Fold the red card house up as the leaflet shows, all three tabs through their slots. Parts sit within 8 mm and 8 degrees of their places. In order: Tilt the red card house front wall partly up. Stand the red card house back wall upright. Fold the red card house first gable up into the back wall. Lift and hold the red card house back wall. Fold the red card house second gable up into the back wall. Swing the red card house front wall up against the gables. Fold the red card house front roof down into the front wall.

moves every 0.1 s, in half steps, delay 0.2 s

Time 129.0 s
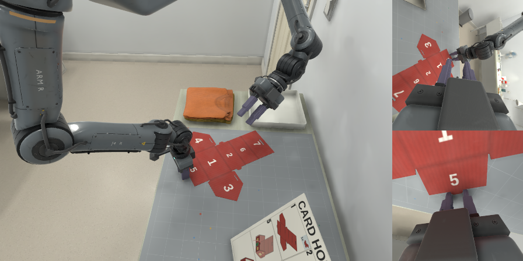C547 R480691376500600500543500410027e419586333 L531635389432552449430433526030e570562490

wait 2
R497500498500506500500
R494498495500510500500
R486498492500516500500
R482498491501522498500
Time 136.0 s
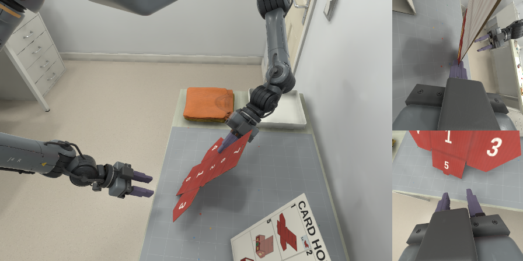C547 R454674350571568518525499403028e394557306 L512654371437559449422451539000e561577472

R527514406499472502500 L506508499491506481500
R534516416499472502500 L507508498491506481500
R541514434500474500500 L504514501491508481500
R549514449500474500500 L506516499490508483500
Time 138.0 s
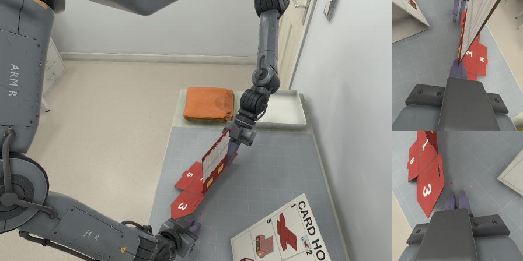C547 R491686326543569558581500441012e432565290 L517665370458569442419500559001e559578473

R502500504 L508518496e505500486
R504500505 L515534493e502504477
R505498506 L516538492
R505498506 L512538494
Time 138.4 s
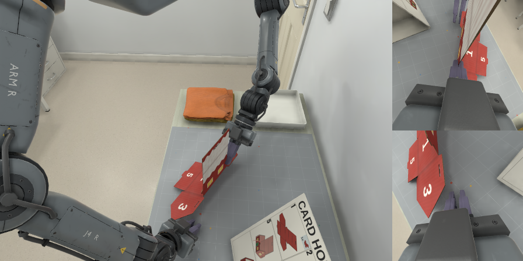C547 R492686326543569558581500441012e432565291 L518668369458569442419500559001e559578471

R506500509 L509540494
R507500508 L509542494
R506500509 L506540495
R506500509 L504534495
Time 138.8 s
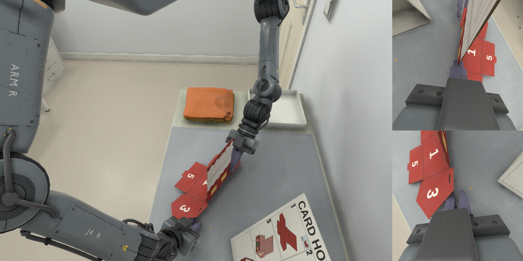C547 R493685328543569558581500441012e433565291 L520676368457569442419500559001e557581465

R509498512 L501528498
R511496513 L502520501
R511496515 L502514501
R511498515 L500510500
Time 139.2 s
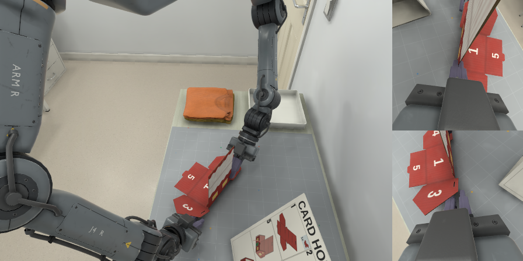C547 R495685330543569558581500441012e433566291 L521683367457569442419500559001e555582461

R511500515
R513502517
R511504515
R509504514
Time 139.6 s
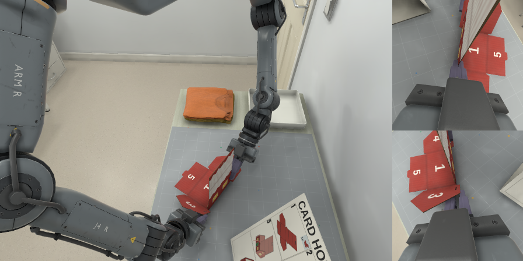C547 R497685334543569558581500441012e434567292 L521684367457569442419500559001e554583461

R506502509
R506502509
R506502509
R506500509
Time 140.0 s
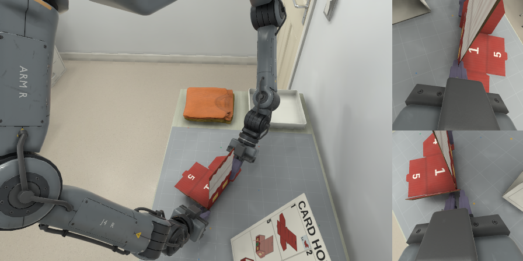C547 R499686336543569558580500441012e435568293 L521684367457569442419500559001e554583461

R505500506
R504500505
R504500505
R504500505
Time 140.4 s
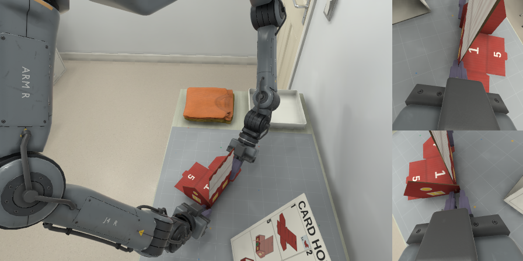C547 R500686338543569558580500441012e436568293 L521684367457569442419500559001e554583461

hold
R504498505
hold
hold
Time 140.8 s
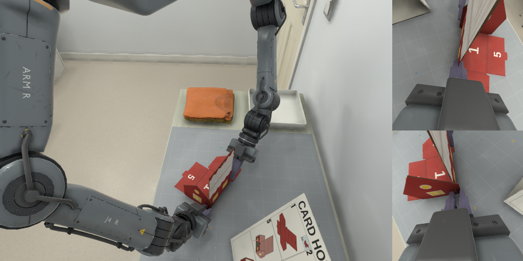C547 R501686338542570558580500441012e436569294 L521684367457569442419500559001e555583461

R500500503
R500500503501500498487 L500506500501500498517
hold
R502500501
hold
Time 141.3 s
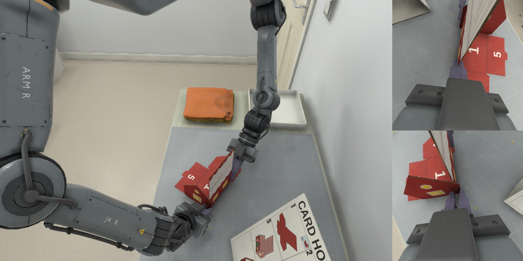C547 R501686338543569558580500441012e436569294 L521684367457569442419500559001e555583461

hold
hold
R498500499 L502496504
L508480513
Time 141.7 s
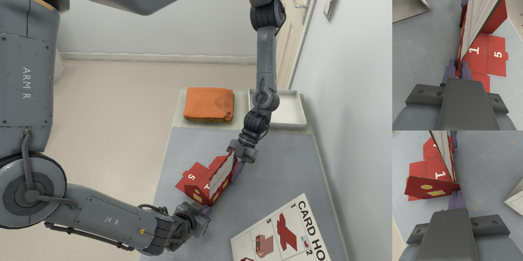C547 R501686339543569558580500441000e436569294 L521685367458570442419500559017e554583460

L516464522
R502500501 L527472535
R502498501 L534488545
R500490500 L542498558
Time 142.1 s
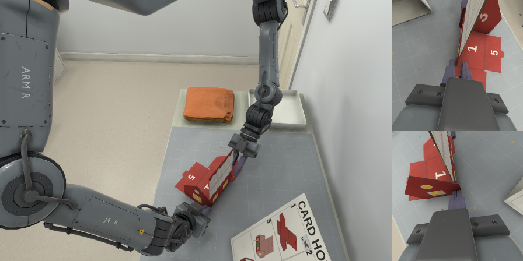C547 R501686338543569558580500441000e436569294 L525680371458570442419500559017e558580467

R500482500 L547500567
R500474500 L544500562
R500468500 L533500549
R500460497 L524504532
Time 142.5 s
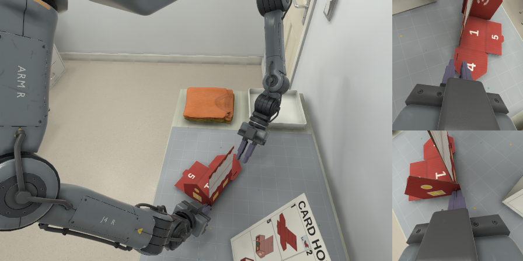C547 R501682339543569558580500441000e434566292 L534679385458570442419500559017e562575476

R501456498 L516506522
R500460500 L509508512
R499470502 L500512503
R499484502 L493516490
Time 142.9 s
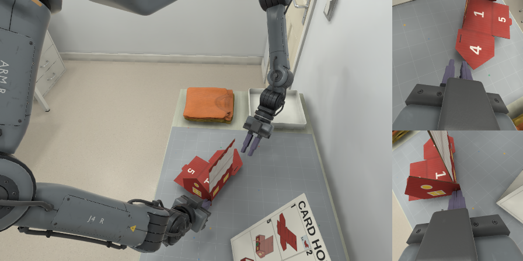C547 R501673338543569558580500441000e430561288 L538680390458570442419500559017e563573479

L489518482
L492514487
L495506496
hold
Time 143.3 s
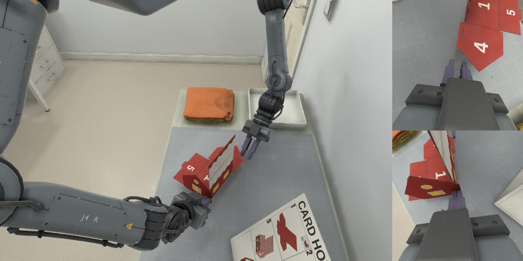C547 R501671338543569558580500441000e429560287 L537684388458569442419500559017e561576475

hold
L489494482
L476486468
L476476468
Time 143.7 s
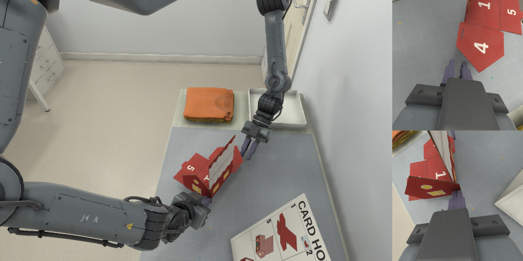C547 R501671339543569558580500441000e429560287 L536683387458570442419500559017e561576475

L484468478
L489464482e514490505
Re508498496 L485462479
L483468475
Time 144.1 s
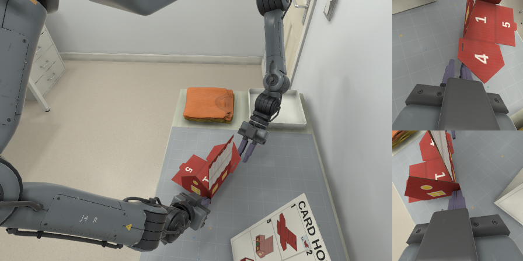C547 R500671338543570558581500441000e429560287 L532677381458570442419500559017e562575475

L483476475
L480484473
L479492472
L482498474
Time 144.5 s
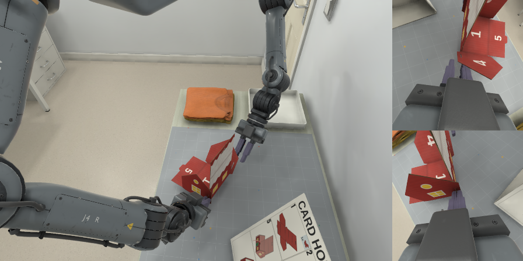C547 R501671339543569558581500441000e430559286 L528671376458570442419500559017e562575475

L487502481
L491502488
L494500491
L496500492500502500500
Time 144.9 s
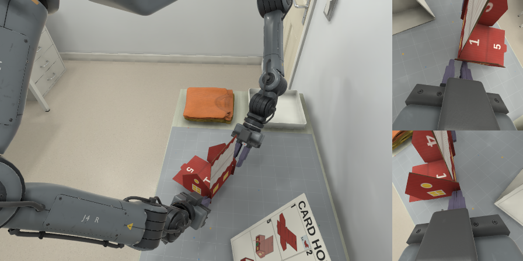C547 R501671339543569558580500441000e430559286 L525671372458570442419500559017e561577472

L496500492
L495500494
hold
R502500501 L497500498
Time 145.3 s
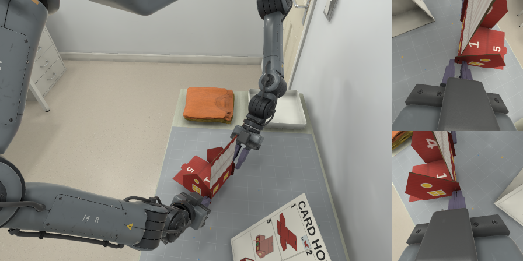C547 R500671338543569558580500441000e429559286 L524671370457570442420500559017e561578470

hold
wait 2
R501500506500504500500 L508486506499500487500
R498500509501508498500 L517474515499500474482
R495500511501512498500 L514482528500500470500
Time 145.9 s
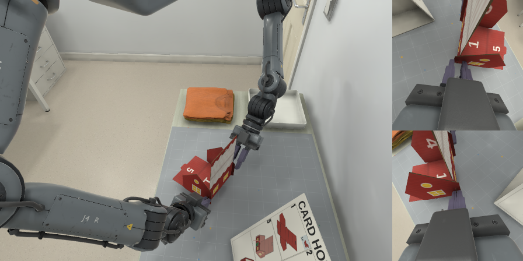C547 R500671338543569558580500440000e429559286 L524671370458570442420501559017e561577472

R493500510501514498500 L505496534500502470500
R494500508501516498500 L486506547500504470500
R495500511502516497500 L470512565498506469500
R492500514502518497500 L462516576496506468500
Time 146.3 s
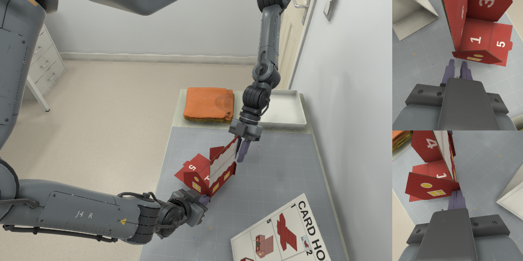C547 R499671340549568554574500433000e425560288 L526668376474578442423519560009e560575480

R491500516502520497500 L460516575496508468500
R492500514502520497500 L456518567495508469500
R493500512501520498500 L452522562495508469500
R494500515501518498500 L442524552492508470500e449518512
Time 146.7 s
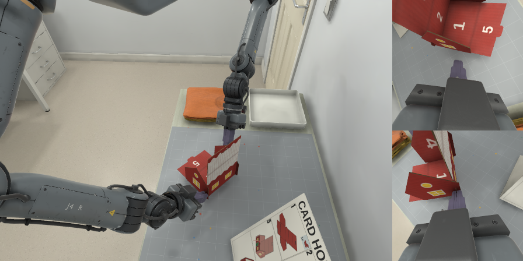C547 R498671343558566548564499423000e420561291 L517671392490581442433538564000e553574491

R493500517502518497500 L439526539491508468500
R494500515502518497500 L447524515491508468500
R495500516502518497500 L453522493490508470500
R498500513501516498500 L452520474489506472500
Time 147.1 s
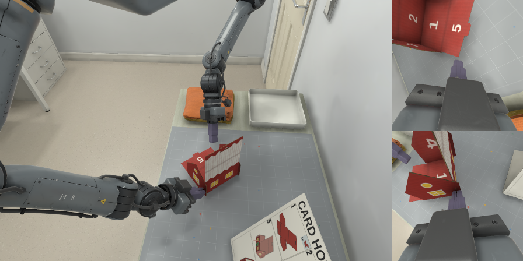C547 R496671347565565540553500415000e416563295 L505677403504578438448555566000e541579492

R496502512501514498500 L446516468489504472500
R495500511501514498500 L456508465487502473500
R496500509501512498500 L476500465486500472500
R501500506 L494492458486496472500
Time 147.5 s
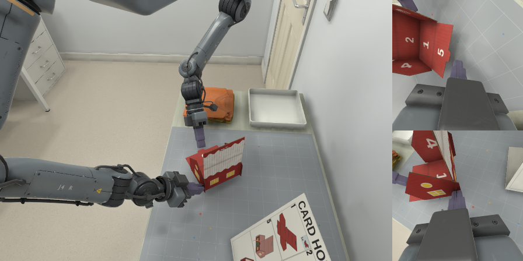C547 R496671350570563533542500409000e413565299 L494681397517570431465570562000e524587483

R502500501 L500482453488494476500
L504474468
R499502502 L504470488500498497500
R501510506 L508474496504498501500
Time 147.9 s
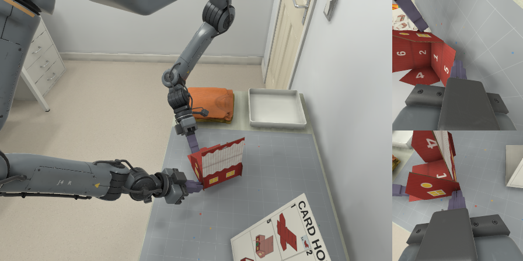C547 R495671350572563530539500408000e412566300 L492678388531558425478581554000e514589476

R500520503 L505480489
R498524499 L507486478503500502500e520502493
R500524500 L511490471505500504500
R502526501499500502500 L517498463506500505500
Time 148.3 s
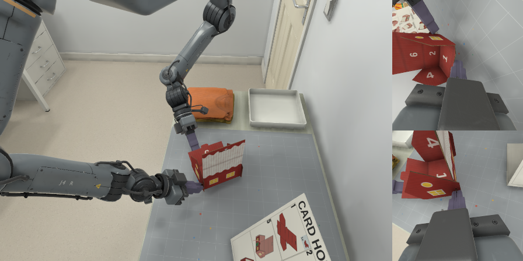C547 R495674351572563530539501408000e413568302 L493673386531560427477580556000e517589477

R500528500 L520510460511500505500
R500530500 L520522455512500507500
R500530500497498500500 L519530454512500507500
R499528502 L518536459512500507500
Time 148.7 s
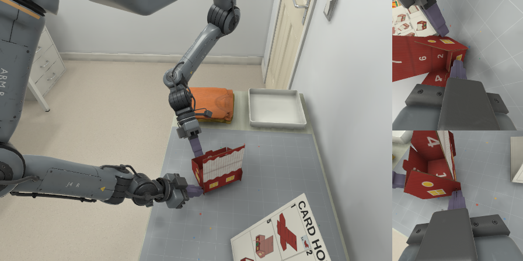C547 R496680351572563530538501408000e415572305 L497674378529566431474575561000e521590472

R499522502499500502500 L514538463512500507500
R499514502 L514532471514502505500
R500508500 L508526479515502506500
L507522488515500506500
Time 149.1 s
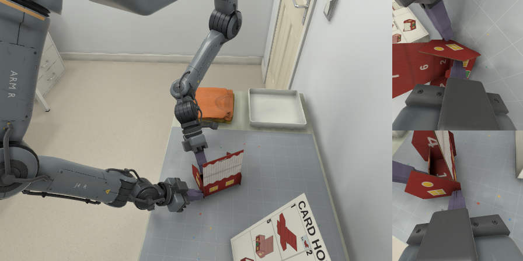C547 R495685351571564530539500408000e417574308 L500682369526574438471567568000e521592464

R500502500 L503516492512500507500
L501510496
L500504500502500501500
L500500500
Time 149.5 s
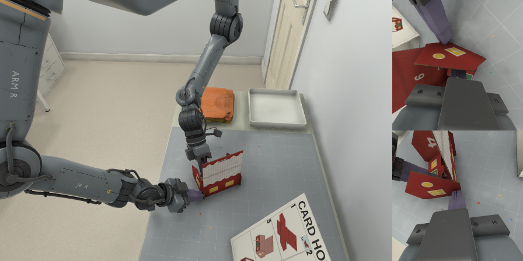C547 R496686351571564530539500408000e417574308 L502686366522581445468559574000e522592461

hold
L499496502502500501500
L495480514509500504500
L488462526518500506500
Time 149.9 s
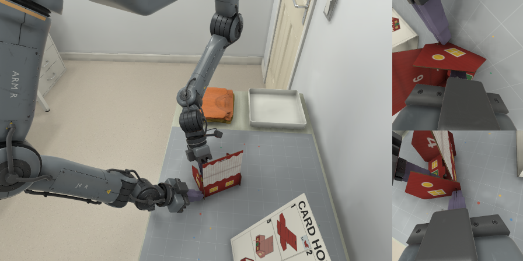C547 R496686351571564530539500408000e417574308 L502686366522581446468559574000e522592461

L485460534521500508500
L485466534521500508500
L486472532521500508500
L488472526523500509500
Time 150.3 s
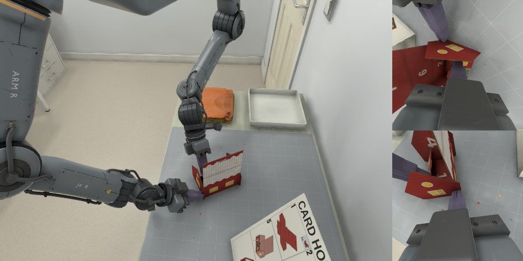C547 R496686351571564530539500408000e417574308 L499679372518588457465547581000e524591467

L500462510523500509500
L512448491521500508500
L521436475521500508500
L524430468523500509500
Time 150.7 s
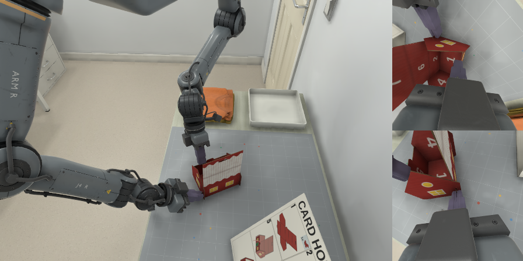C547 R496686351571564530539500408000e417574308 L498671376511595472463530588000e525591468

L522430459523500509500
L519436457521500508500
L519448457521500508500
L518460461521500508500
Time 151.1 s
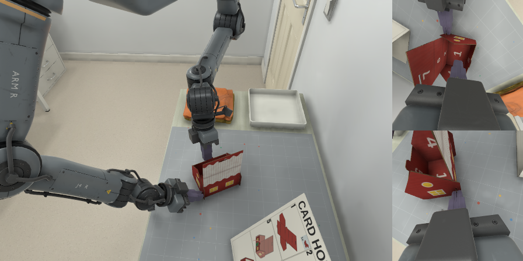C547 R496686351571564530539500408000e417574308 L503656368505599488461513591000e521592459

L514478468514500505500
L511494475
L507502483
L504502488
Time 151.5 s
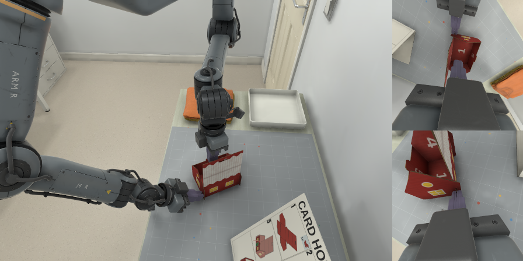C547 R496686351571564530539500408000e417574308 L506649360500600500461500592000e517592449

L502504494
L501506498
L500508500
L500510500
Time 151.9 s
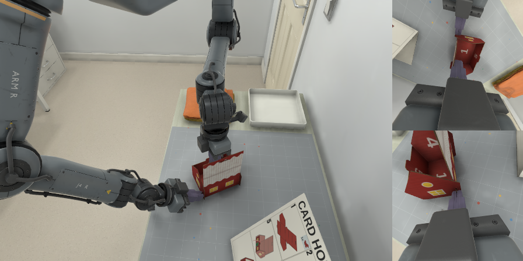C547 R496686351571564530539500408000e417574308 L507649358500600500461500592000e517592447

hold
hold
hold
L491506518
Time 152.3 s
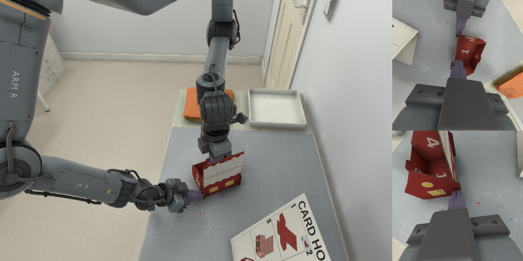C547 R496686351571564530539500408000e417574308 L507650358500600500461500592000e516592447

L486506532
L482510541
L481514543
L479520549
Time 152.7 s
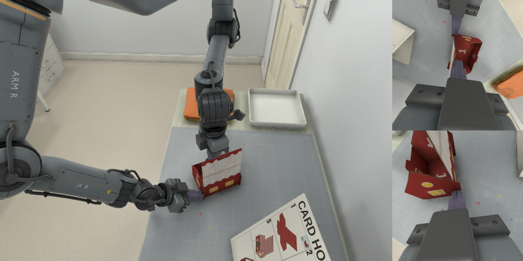C547 R496686351571564530539500408000e417574308 L505650363500600500461500592000e517592452

L479526552
L478536553
L478544553
L478552551500500500500
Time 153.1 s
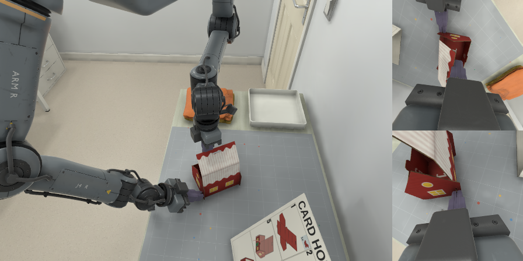C547 R496686351571564530539500408000e417574308 L501655373500600500461500592000e518592461

L480558545498500499500
L484562535496500499500
L489560525494500498500
L494552515491500496500e492498511
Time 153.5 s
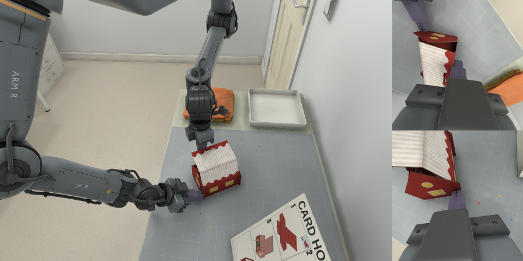C547 R496686351571564530539500408000e417574308 L497668383501600498461502592000e517591469

L499542504488500493500e497498508
L501532498485500494500e507498508
L504524491480500493500
L506518485475500489500
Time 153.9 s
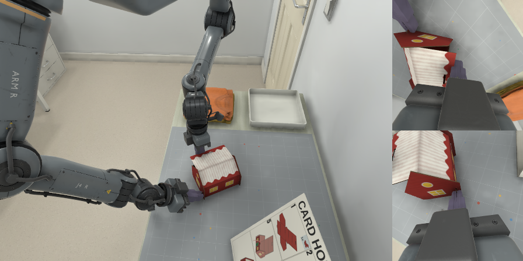C547 R496686351571564530539500408000e417574308 L496677385505599490462511592000e516591471

L507514483472500487500
L509510482468500486500
L509506482466500485500
L506506485471500489500
